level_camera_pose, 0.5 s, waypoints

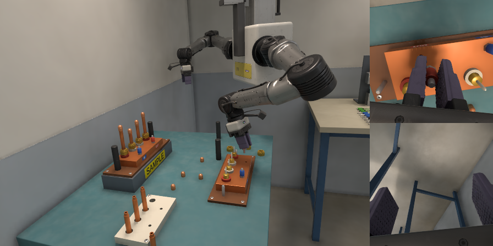R -8 240 1663, 0 100 0, -18 0 98, 94. L 205 398 927, 27 94 -20, -59 0 -80, 16. Base. Camera 519, -2 30 95, 100 8 0
R498560666500600500482500598094 L551600482527594480441500420016 B500500500

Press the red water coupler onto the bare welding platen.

L553607484528594481444500417001
